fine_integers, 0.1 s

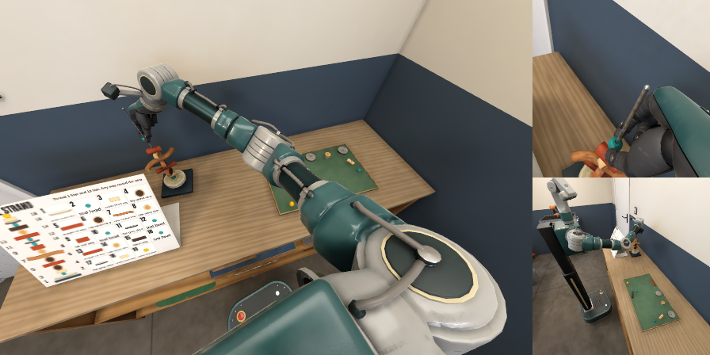R 702 113 284, -16 34 -93, 91 41 -1, 5, tips 16 32 125, 15 61 126, 6 44 70, -10 41 63, -21 40 56. Base. Head -28 55. Camera 119 -35 686, 51 -27 -82, -46 -89 0
70176,11299,28382,-15280,-23466,-2878,526,1569,3206,12502,1535,6071,12612,624,4395,7038,-957,4117,6287,-2142,4005,5621,0,0,0,-4814,9553

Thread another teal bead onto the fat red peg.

70233,11253,25926,-15300,-23468,-2889,0,1533,3658,12395,1561,5646,12502,611,4368,7084,-961,4122,6286,-2121,4008,5604,-7,-9,0,-4804,9551
